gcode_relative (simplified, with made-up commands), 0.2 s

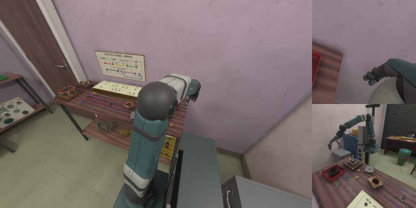R -83 -553 174, 13 -7 -99, -46 -89 0, 96, tips 16 -9 124, 21 103 125, 4 103 126. Base. Head -72 39. Camera -35 91 650, 24 -74 -63, -95 -31 0

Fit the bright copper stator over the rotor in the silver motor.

M100 (base) 31.5 0.0 0.0
